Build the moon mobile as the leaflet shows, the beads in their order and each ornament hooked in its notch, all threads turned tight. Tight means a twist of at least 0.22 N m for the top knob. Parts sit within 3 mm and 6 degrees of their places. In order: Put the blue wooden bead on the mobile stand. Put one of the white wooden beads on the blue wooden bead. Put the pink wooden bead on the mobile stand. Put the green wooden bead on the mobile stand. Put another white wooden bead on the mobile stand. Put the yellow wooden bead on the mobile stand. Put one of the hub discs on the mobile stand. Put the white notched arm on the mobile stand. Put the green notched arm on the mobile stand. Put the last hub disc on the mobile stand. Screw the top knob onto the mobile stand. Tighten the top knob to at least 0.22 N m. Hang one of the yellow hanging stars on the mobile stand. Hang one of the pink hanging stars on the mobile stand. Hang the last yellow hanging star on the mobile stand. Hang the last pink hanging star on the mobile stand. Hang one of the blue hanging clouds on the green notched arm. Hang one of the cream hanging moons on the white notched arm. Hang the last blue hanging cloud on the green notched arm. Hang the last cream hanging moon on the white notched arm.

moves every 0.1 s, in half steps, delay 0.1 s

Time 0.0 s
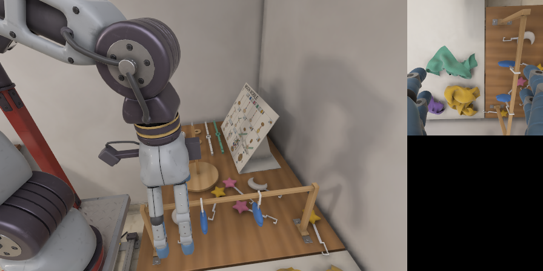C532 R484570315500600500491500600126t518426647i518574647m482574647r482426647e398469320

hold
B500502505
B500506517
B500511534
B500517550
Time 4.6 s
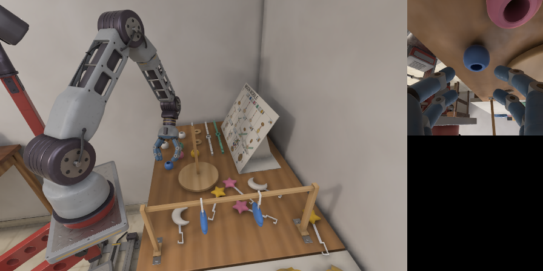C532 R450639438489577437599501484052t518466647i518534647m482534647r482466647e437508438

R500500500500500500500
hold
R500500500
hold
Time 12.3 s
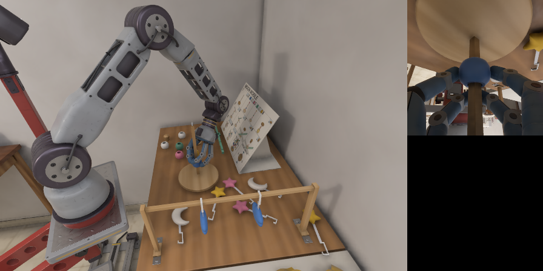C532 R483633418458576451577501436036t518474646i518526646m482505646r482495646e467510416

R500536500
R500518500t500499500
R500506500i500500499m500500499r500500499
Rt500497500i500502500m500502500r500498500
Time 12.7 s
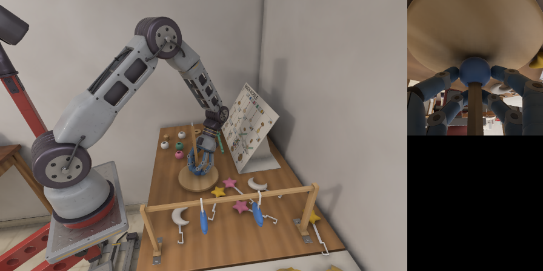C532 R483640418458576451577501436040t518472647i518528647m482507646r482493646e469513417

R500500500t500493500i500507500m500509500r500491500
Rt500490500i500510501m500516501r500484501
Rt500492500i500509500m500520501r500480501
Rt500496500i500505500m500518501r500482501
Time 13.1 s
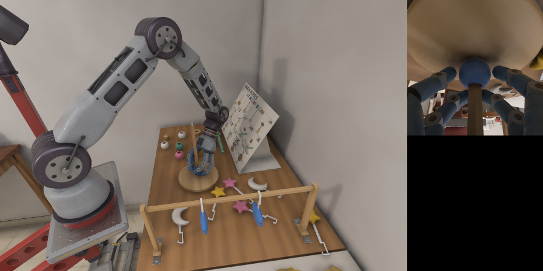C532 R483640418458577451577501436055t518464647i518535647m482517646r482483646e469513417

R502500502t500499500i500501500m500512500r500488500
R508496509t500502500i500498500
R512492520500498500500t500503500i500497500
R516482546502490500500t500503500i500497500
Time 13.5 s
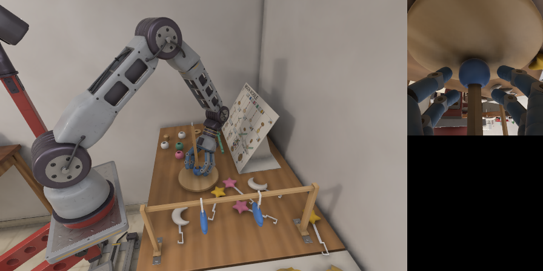C532 R484640420458577451577500436058t518463647i518537647m482532647r482468647e469514418

R516474572502480498500m500499500r500501500
R492468594500470498500t500502500m500502500r500498500
R459468603498466498500t500501500i500499500
R426476604496466499500r500498500
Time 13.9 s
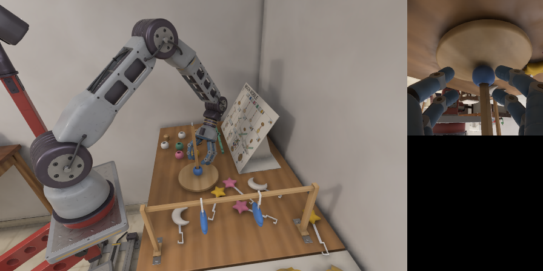C532 R486635432466577447584500446054t518465647i518535647m482532647r482468647e464514424

R409486599496468501500m500501500
R398496598497468503500
R396500596499468504500
R393502594500466502500
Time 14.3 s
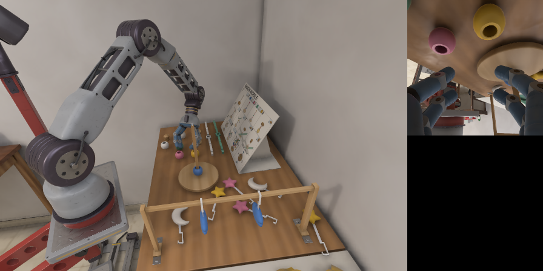C532 R469632453480576438595499468053t518466647i518534647m482534647r482466647e448515438

R395504592502464502500
R402514585502462502500
R414526574502464502500
R438530552502474500500
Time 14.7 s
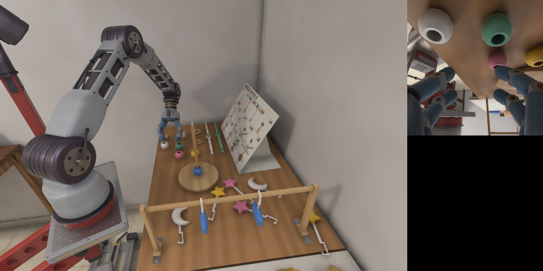C532 R448633472496576435600500494053t518466647i518534647m482534647r482466647e430519450

R464528530502484500500
R486518513502492500500
R495506505
hold
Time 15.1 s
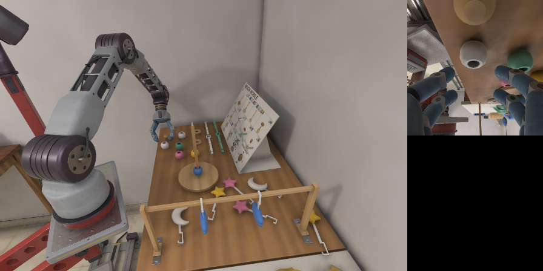C532 R439638480506576436600500508053t518466647i518534647m482534647r482466647e421524455

hold
R501508496
R501516494
R503526493
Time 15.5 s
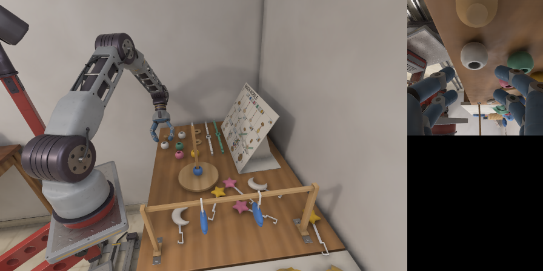C532 R439639480506577436600500508053t518466647i518534647m482534647r482466647e421524455

R501532494t500502500i500498500m500498500r500502500
R501530496t500505500i500495500m500495500r500505500
R500522498t500505500i500495500
R500512500t500505500i500495500m500495500r500505500
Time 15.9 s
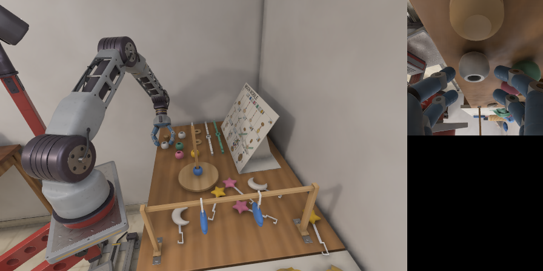C532 R439645479506577436600500508049t518468647i518533647m482533647r482467647e422527457

Rt500505500i500495500m500495500r500505500
Rt500505500i500495500m500495500r500505500
Rt500505500i500494500m500495500r500505500
Rt500500499i500499500m500495500r500505500
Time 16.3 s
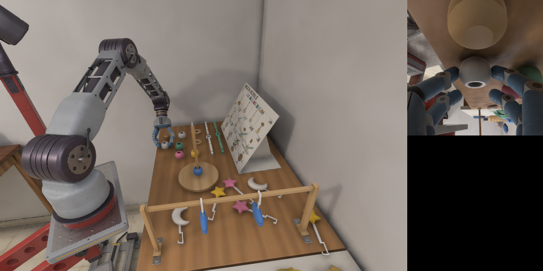C532 R439646479506577436600500508039t518473647i518528647m482527647r482473647e422528457

Rm500495500r500505500
Rm500495500r500505500
Rm500495500r500505500
Rt500499500m500495500r500505500
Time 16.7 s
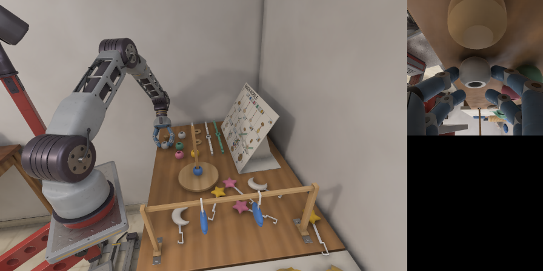C532 R439646479506577436600500508039t518473646i518528647m482521647r482479647e422528457

Rm500495500r500505500
Rm500495500r500505500
Rm500495500r500505500
Rm500495500r500505500
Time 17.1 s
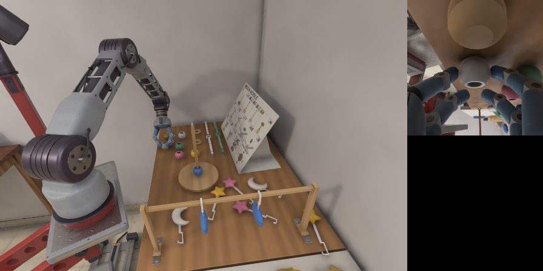C532 R439646479506577436600500508040t518472646i518527647m482515647r482485647e422528457

Rm500495500r500505500
Rm500495500r500505500
Rm500495500r500505500
Rm500494500r500505500
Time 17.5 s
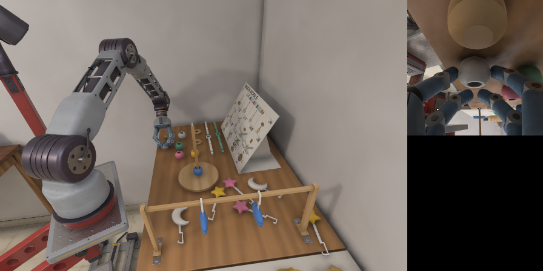C532 R439646479506577436600500508040t518472646i518527647m482510647r482490647e422528457

Rt500505499i500491498m500493497r500507497
Rt500512497i500482494m500486492r500514492
Rt500517496i500476492m500480488r500521488
R502498500t500516495
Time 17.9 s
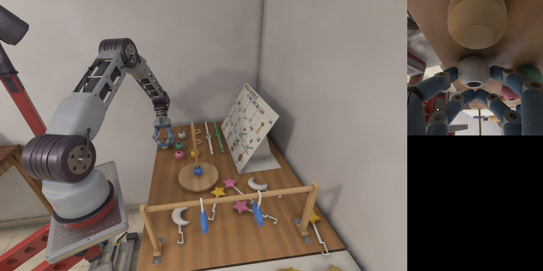C532 R439646479506577436600500508036t518473646i518525646m482506646r482494646e422528457

R503484497502502500500
R508466490502506500500
R518440478502510500500
R529422463502512500500
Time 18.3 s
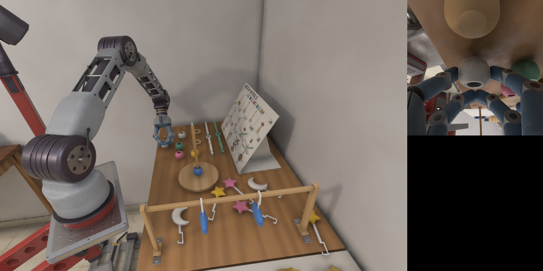C532 R440642477504577437600499506035t518474646i518525646m482505646r482495646e423522454

R540408448504514499500
R548406437502518500500
R555408431502520498500
R556412429500524498500
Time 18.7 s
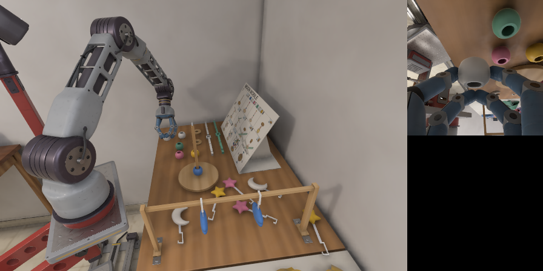C532 R447625468499579438600499496035t518474646i518525646m482505646r482495646e427509443

R556412427500526500500
R556414427498530502500
R556414427498532502500
R558414426498534502500
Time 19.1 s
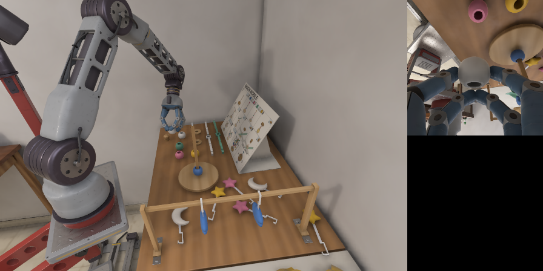C532 R459607453487579440597499478035t518474646i518525646m482505646r482495646e434496427

R555414425497532503500
R555416425497530503500
R557418422496526501500
R557422420498524500500
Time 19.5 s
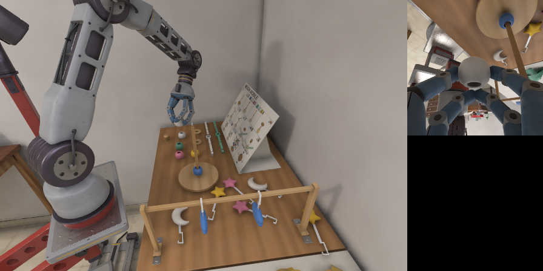C532 R470589437472578445590500456035t518474646i518525646m482505646r482495646e438487411

R553440425498524500500
R549460432498524500500
R537484451496518501500
R522500469498512500500
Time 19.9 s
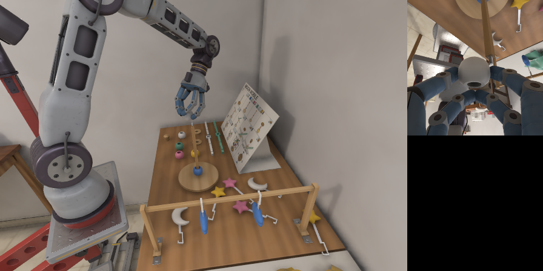C532 R481576422462578450580500440035t518474646i518525646m482505646r482495646e441483399

R509506486498506500500
hold
hold
hold
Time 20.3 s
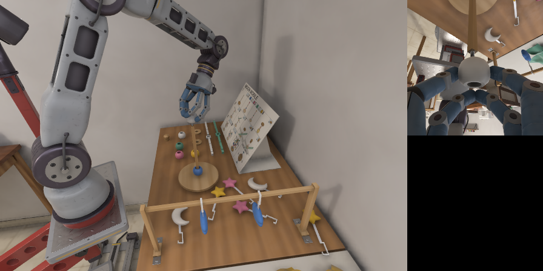C532 R483576418459577452576500435035t518474646i518525646m482505646r482495646e443483397

R500504502
R498510502
R498518502502500502500
R498524502
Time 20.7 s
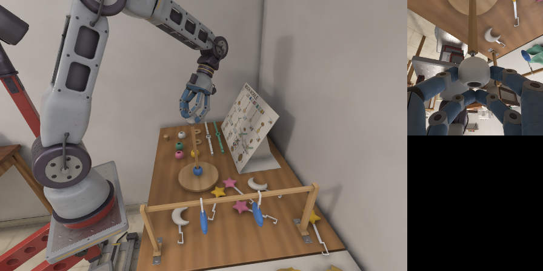C532 R483577418459577451576500435035t518474646i518525646m482505646r482495646e444484398

R500534502
R500546502
R500564500
R500578500
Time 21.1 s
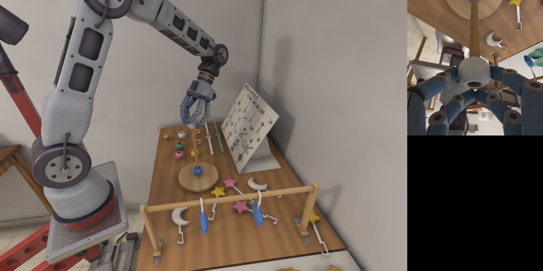C532 R483584418458577452576501435035t518474646i518525646m482505646r482495646e446486399

R500590500
R500596500
R500600500
R500600502
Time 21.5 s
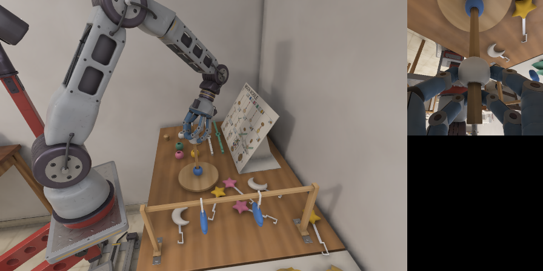C532 R483602418458577452576501435035t518474646i518525646m482505646r482495646e453492405

R500598502
R500594500t500512497i500483496m500485493r500515493
R500580500t500504499i500494499m500495498r500505498
R500560500t500499500i500500499m500501500r500499500
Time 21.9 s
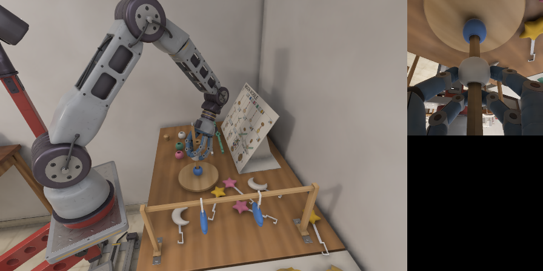C532 R483623418458577452576501435035t518474646i518525646m482505646r482495646e462502411

R500536500i500500499
R500518500t500499500i500500499
R500508500t500499500i500501500m500500499r500499500
Rt500497500i500502500m500502500r500498500
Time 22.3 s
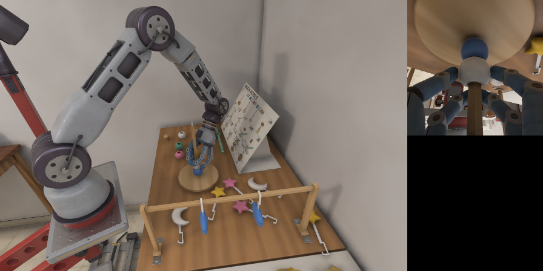C532 R483632418458577452576501435039t518472646i518527646m482507646r482493646e465507414

Rt500493500i500507500m500509500r500492500
Rt500490500i500509500m500516501r500484500
Ri500508500m500519500r500481500
Rt500496500i500504500m500518500r500482500
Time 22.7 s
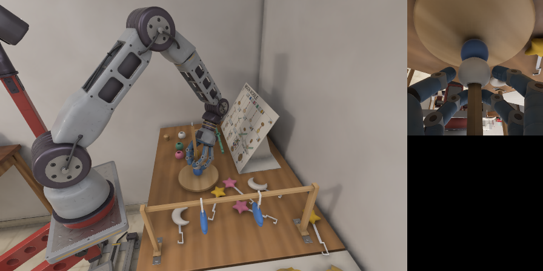C532 R483632418458577452576501435051t518465646i518532646m482514646r482486646e465507414

R502498502t500500501i500501500m500513500r500488500
R506496507t500502500i500499500
R509494514500496500500i500498500
R515488534502486498500t500503499i500497500
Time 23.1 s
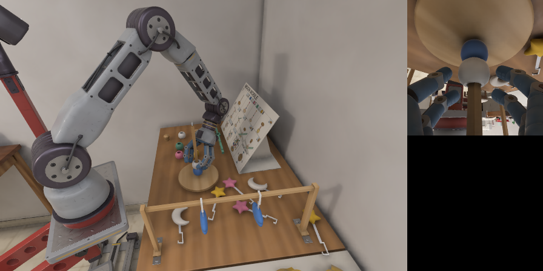C532 R484632419459577452576501435058t518462647i518536646m482532646r482469646e465507414

R517480552503476497500t500502500i500499500m500501500r500498500
R503476571502460498500i500498500m500498500r500501500
R484480585502448498500t500501500i500500501m500501500r500498500
R456490589500440498500t500501500
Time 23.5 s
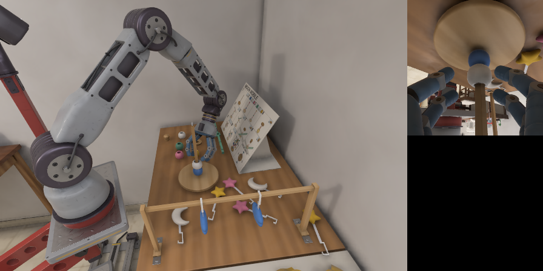C532 R486628428468579447586501449053t518465646i518534646m482533646r482467646e461507420

R434504584498438498500i500501500
R418518577498436498500
R414530568500438500500
R424538555500442500500
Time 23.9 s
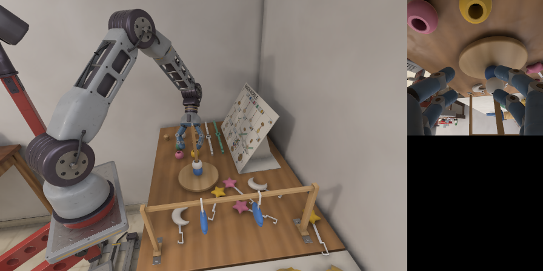C532 R475628446495578438600500492052t518466646i518534647m482534646r482466646e445507433

R439540542498448500500
R461536527496460499500
R477528515496474499500
R491516506498488500500
